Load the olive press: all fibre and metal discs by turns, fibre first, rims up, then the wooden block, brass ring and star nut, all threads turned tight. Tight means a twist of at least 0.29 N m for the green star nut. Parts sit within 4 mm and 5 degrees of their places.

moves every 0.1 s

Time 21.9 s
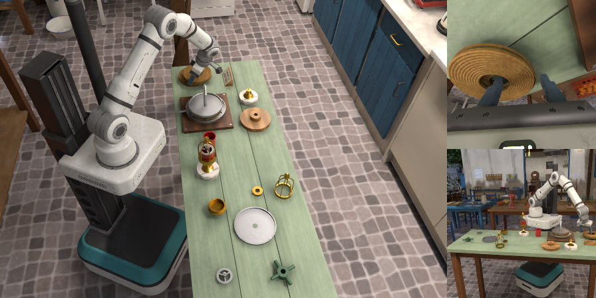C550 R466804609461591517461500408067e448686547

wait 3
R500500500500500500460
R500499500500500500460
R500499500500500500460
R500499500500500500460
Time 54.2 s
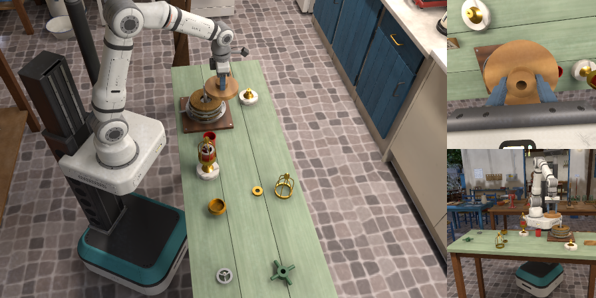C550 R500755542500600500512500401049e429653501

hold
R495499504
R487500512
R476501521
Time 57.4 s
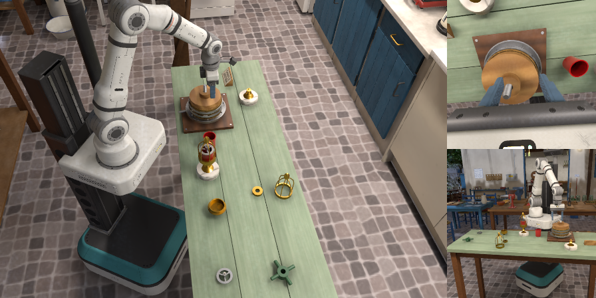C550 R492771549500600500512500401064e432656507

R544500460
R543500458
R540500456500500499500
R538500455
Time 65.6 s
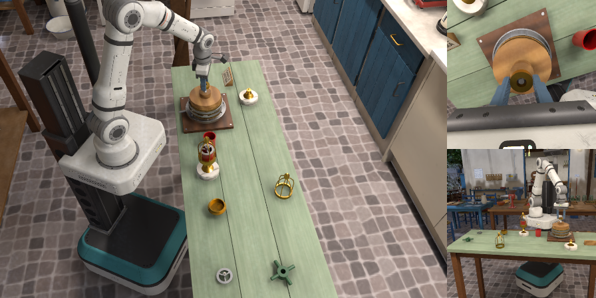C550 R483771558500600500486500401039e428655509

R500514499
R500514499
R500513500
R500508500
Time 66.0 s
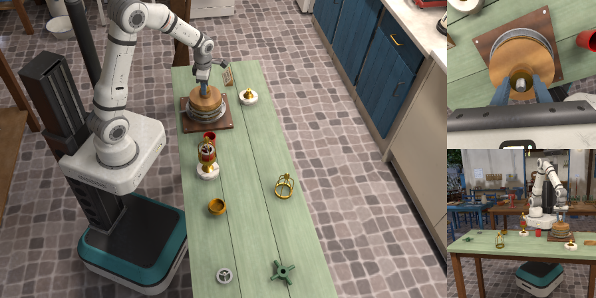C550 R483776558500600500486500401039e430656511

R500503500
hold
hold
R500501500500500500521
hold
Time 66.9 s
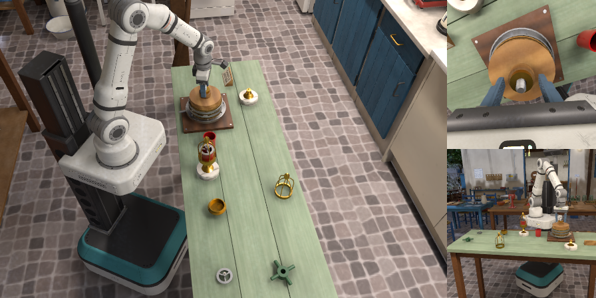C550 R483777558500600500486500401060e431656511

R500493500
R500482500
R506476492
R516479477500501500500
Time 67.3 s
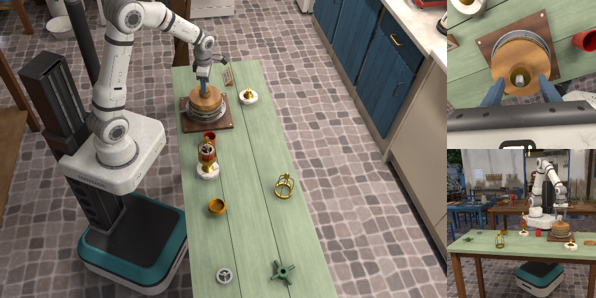C550 R484770556501600500486500401060e428655509

R525488462
R531495454
R533499451499502500500
R534500451
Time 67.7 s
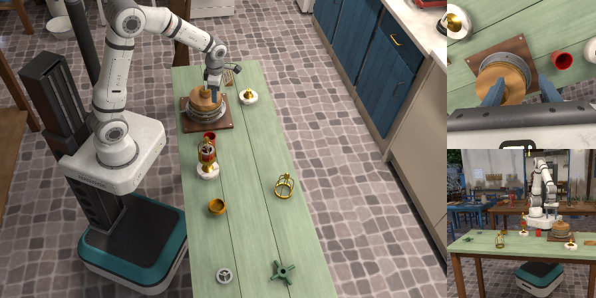C550 R496768538500600500484500401060e430654502

R534500450499502500500
R534500450
R533500450500501500500
R532500449500501499500
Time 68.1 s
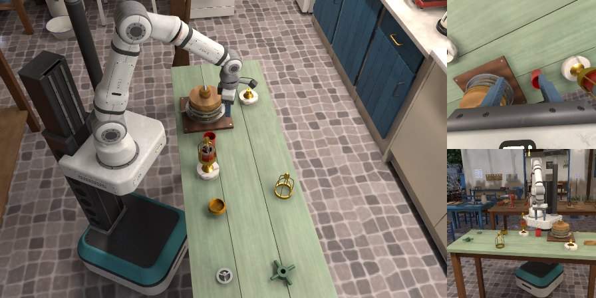C550 R509768518499600501482501402060e436655496

R530500448499502499500
R528500447
R527500446499502500500
R525500445
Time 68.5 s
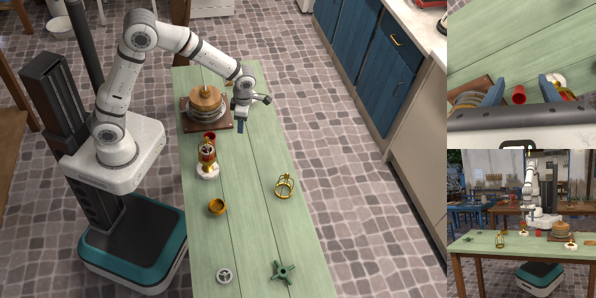C550 R520768496500600501480500402060e443657489

R523500444
R521500444499501499500
R521500444499502499500
R520500444499502500500
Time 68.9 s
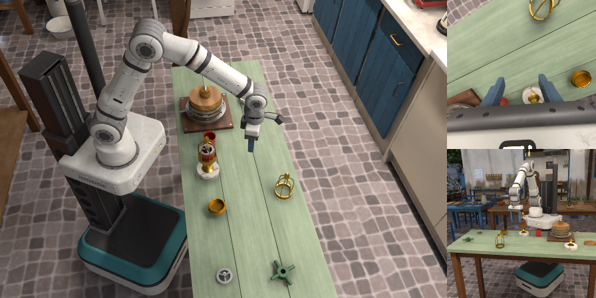C550 R529768473500600500478500402060e449660481

R521500444500502500500
R521500444
R520501444499502500500
R519502444
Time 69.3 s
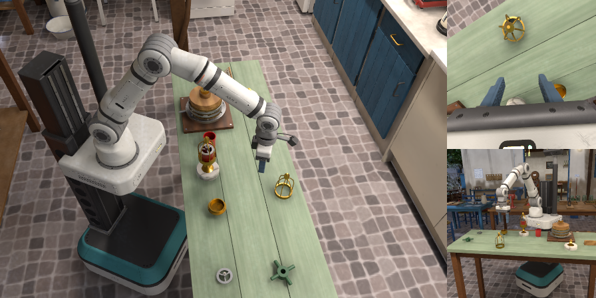C550 R537768451500600500475500403060e456665471

R518505444
R516507444500501499500
R514511444500502499500
R512515445
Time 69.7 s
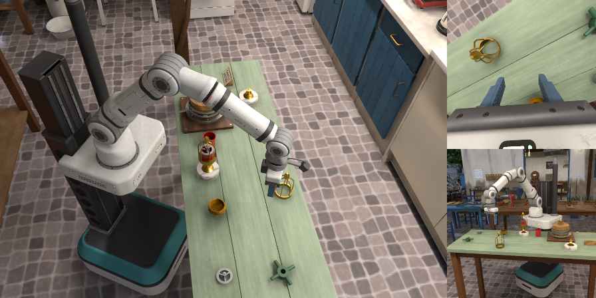C550 R542771431500600501474501403060e463673460

R510519445499501500500
R508522445499501500500
R507524446499502500500
R506525447
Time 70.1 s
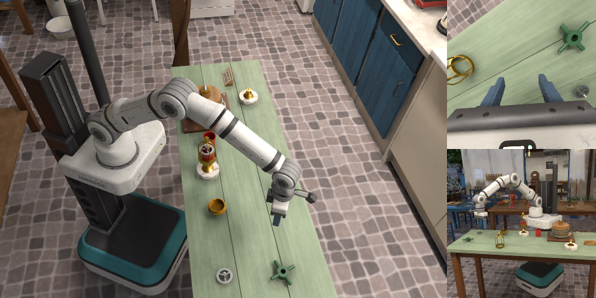C550 R546780406500600500472500404060e470685448

R506525447
R505525447500501500500
R505525447
R505526447499501499500
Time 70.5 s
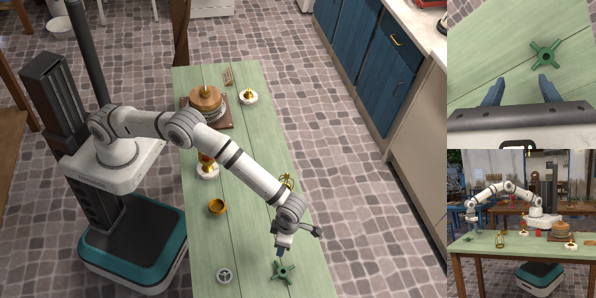C550 R548791384499600501471501404060e475701435

R505523454499501499500
R503518464
R502510478
R501504490
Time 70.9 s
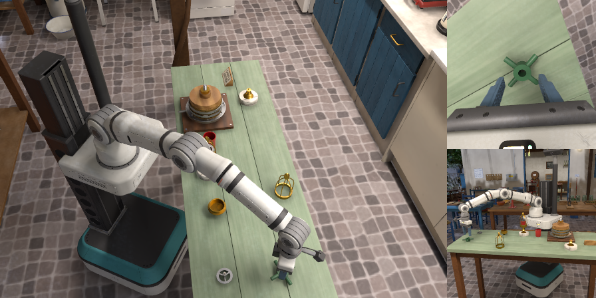C550 R549797371500600500470500405060e477717426

hold
hold
hold
R500508500
R500515501500499500500
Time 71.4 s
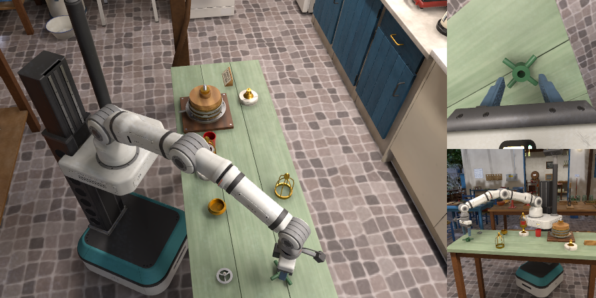C550 R549798371500600500470500405060e477718426

R500519501500498500500
R500516501
R500514501
R500513500
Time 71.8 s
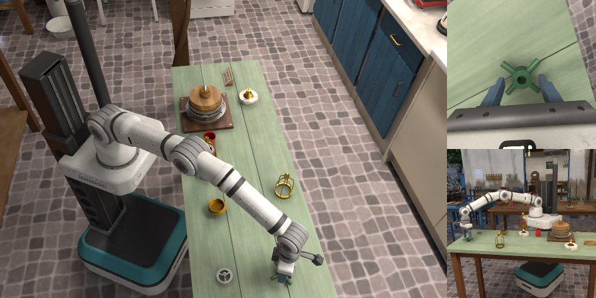C550 R549805371500600500472500404060e478721426

R500513500
R500511500
R500507500
hold
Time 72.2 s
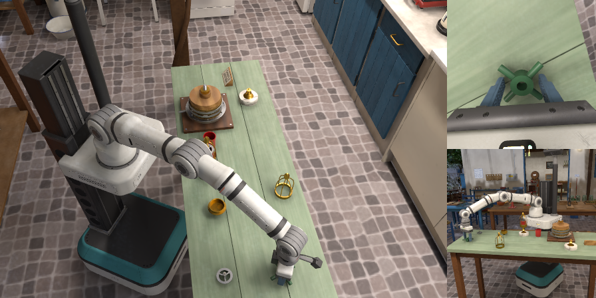C550 R549810371500600500472500404060e478724425

hold
hold
R499499500500500500460
R499499500500500500460
R500499500500500500460
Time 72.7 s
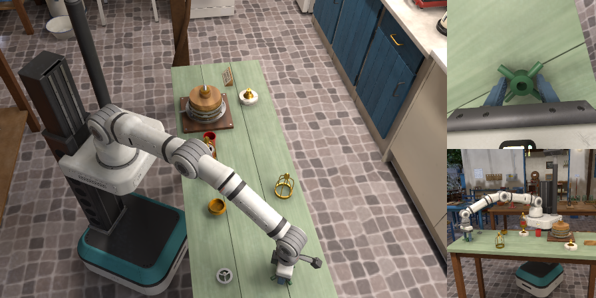C550 R549810371500600500472500404049e478724425

R500500500500500500460
R500500500500500500460
hold
R500494501
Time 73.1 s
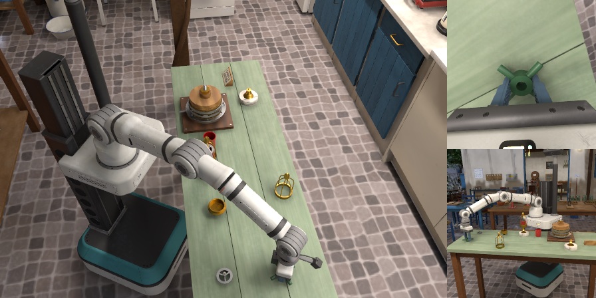C550 R549809371500600500472500404037e478724425

R500483501
R498472509500499500500
R494467524500497500500
R491468539500495500500
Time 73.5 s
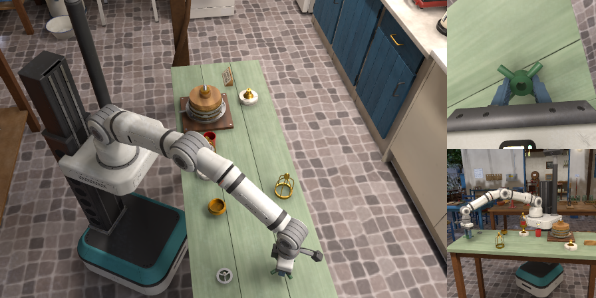C550 R548801375500600500473500404037e477714428

R490471548500494500500
R489474552500494500500
R488476553500494501500
R488476554500494501500
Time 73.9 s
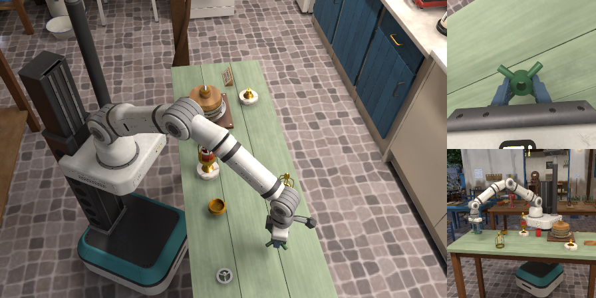C550 R544791395500600499481500402037e472693440

R488477554501494500500
R489477553501494500500
R488477553501493500500
R488477553500493500500
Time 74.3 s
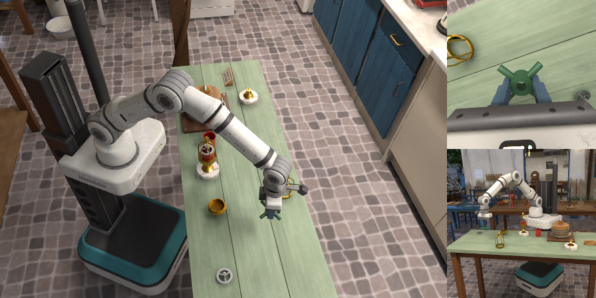C550 R540782417500600500490500400037e466679453

R488477554500494500500
R489476553500494500500
R489476553501494501500
R488477553501494501500
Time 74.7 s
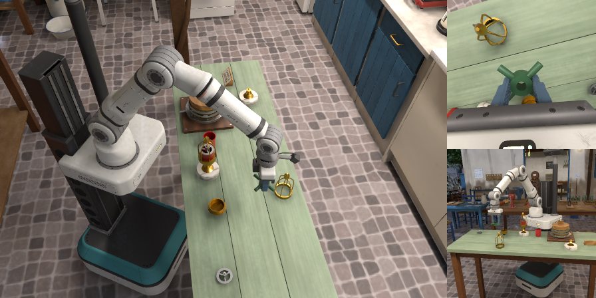C550 R535773439500600500499500400037e459668465

R488477554501494500500
R487478554500494500500
R485480554500494500500
R483483553500493500500
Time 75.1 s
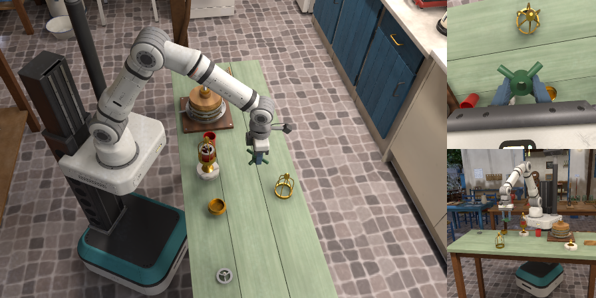C550 R530765460500600500508500400037e450661475

R480485553501494500500
R478488553501494500500
R475491553501494501500
R473495552500494501500
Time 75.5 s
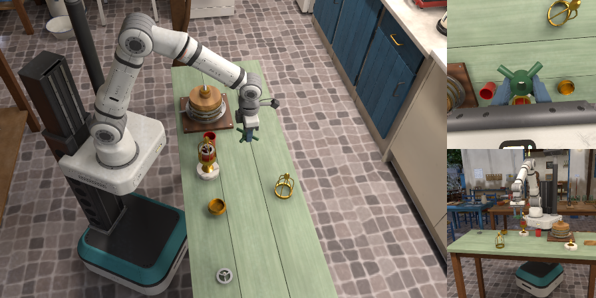C550 R522760482500600500516500401037e441656483

R471497551500495500500
R470498551501495500500
R470498551501495500500
R470499550501495500500
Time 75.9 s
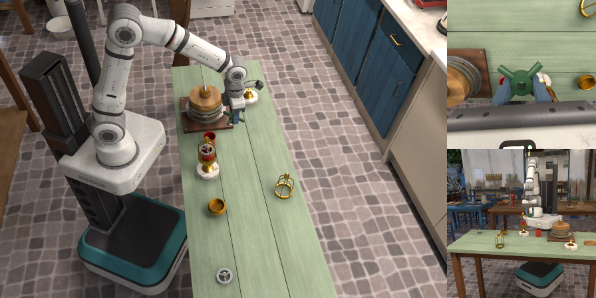C550 R510759502500600500524500403037e432653489

R470500551500495500500
R469499551500495501500
R470499551501495501500
R470499550501495501500
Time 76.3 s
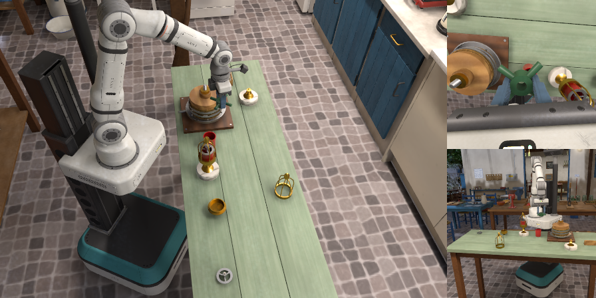C550 R498760523500600500530500405037e425651494

R470499550501495500500
R473499545500495500500
R479499535500496500500
R487499522
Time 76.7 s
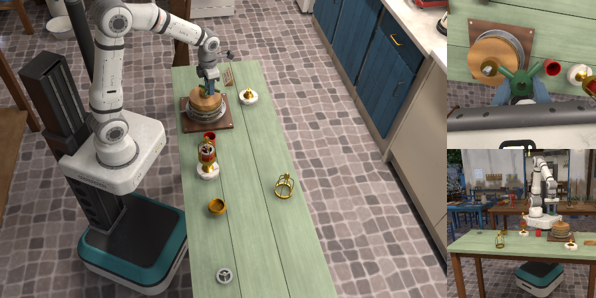C550 R487760540500600499537499407037e422651498

R495499510
hold
hold
hold
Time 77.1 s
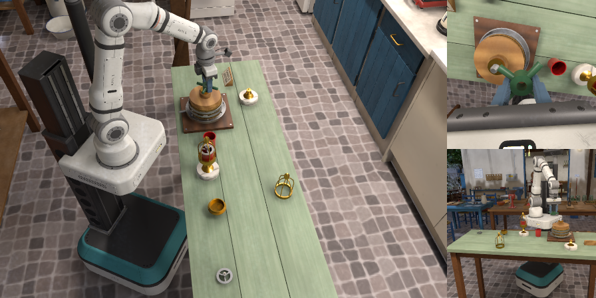C550 R486760543500600500537500407037e422651499

hold
R497500512
R494502524
R492505534
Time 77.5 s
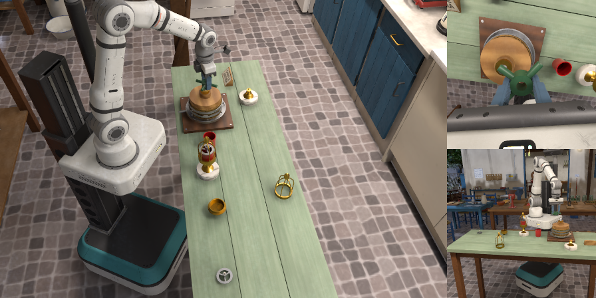C550 R485760549500600499537499407037e422651501

R492508534501500500500
R494511525
R496513513
R499513504
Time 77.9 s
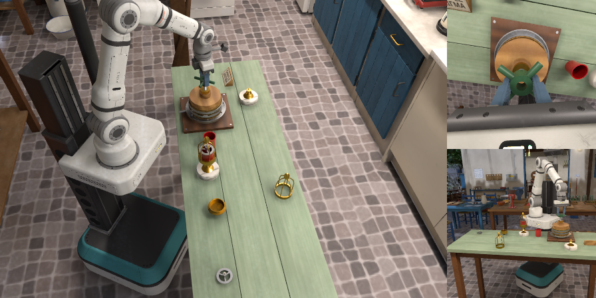C550 R483765558500600500537500407037e426653506

R500512500
R500511499
R500510499500503500500
R500506500500519501500
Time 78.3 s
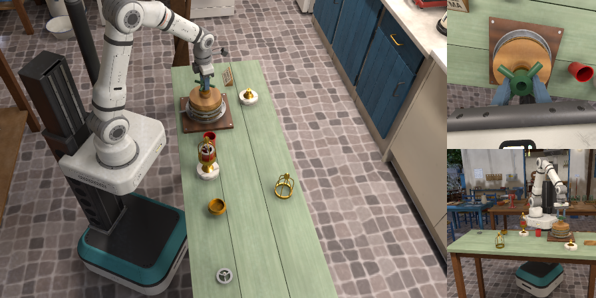C550 R483769558501600500534500406037e428654508

R499502499500537501500
R499502500500548501500
R499502500501550501500
R499502500501550501500
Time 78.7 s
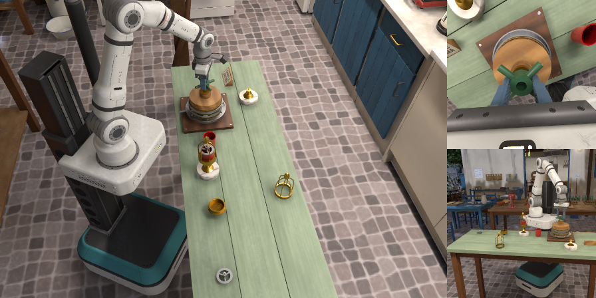C550 R483770558501600499471500404037e428655509

R499502500501547501500
R499502500501532501500
hold
hold
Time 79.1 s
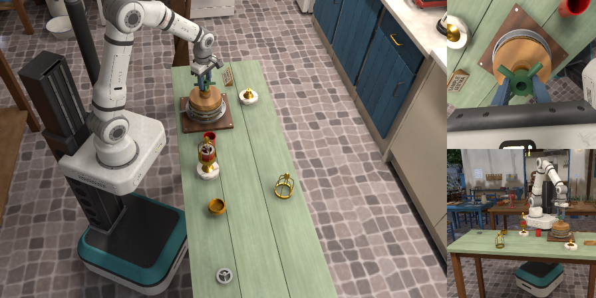C550 R483770558501600499439500421037e428655509

hold
R499502500501500501540
R499502500501500501540
R499502500501500501540
R500501500501501500540
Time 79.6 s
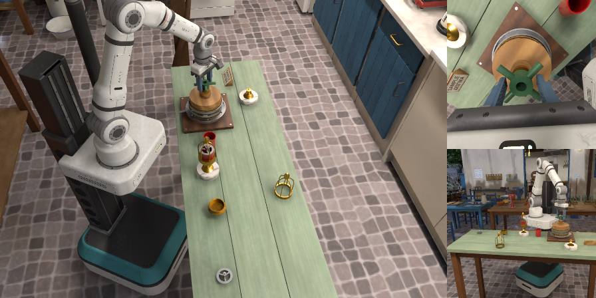C550 R483770558500600500439500421057e428655509

R500500499501501500537
hold
R500499500
hold
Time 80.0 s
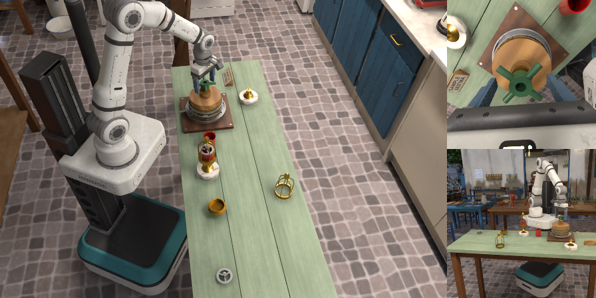C550 R483770558500600500438500421090e428655509

hold
hold
R498499497
R494498493
R498498483500496500500
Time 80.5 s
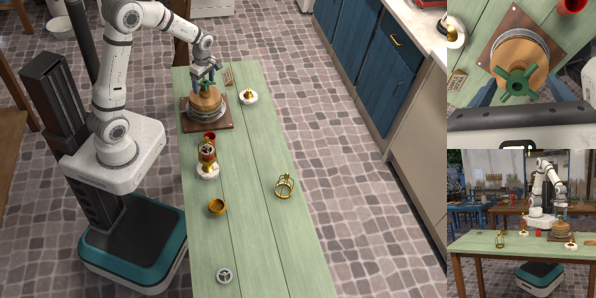C550 R482770556500600500438500421090e427654508

R510499472500490500500
R515500464500485500500
R508500461500484500500
R494500464499484499500
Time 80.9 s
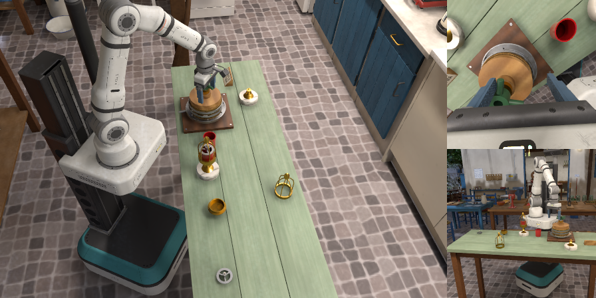C550 R485770542500600501455501411090e426653502

R481500472499484499500
R474501485499483500500
R471501500500483500500
R476500515500483500500
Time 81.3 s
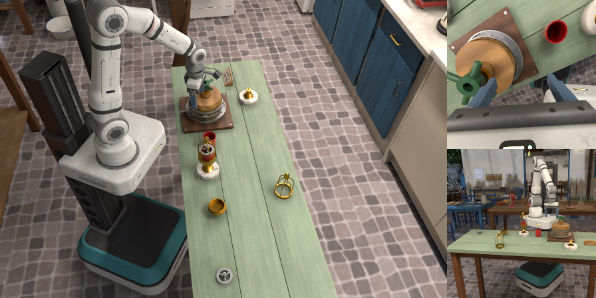C550 R475770538500600501477501403090e419650497

R484500527500484500500
R498500534499484500500
R513501535500484500500
R526501530500483500500
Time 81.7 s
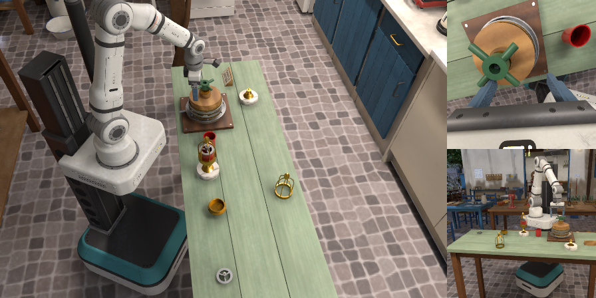C550 R476770551500600500500500400089e421651502

R537501521500483500500
R542500507500484500500
R543500493501484500500
R535500479501484500500
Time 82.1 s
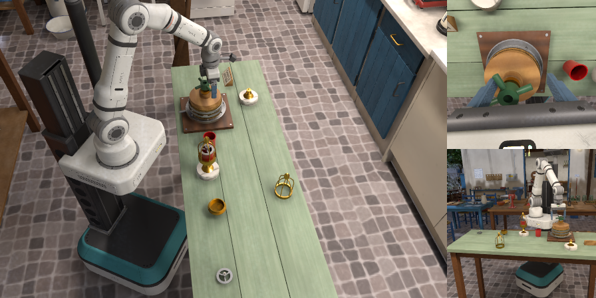C550 R492770552499600501524501403090e431656508

R524501470500484499500
R510500467499484499500
R496500468499483499500
R483500477500483500500
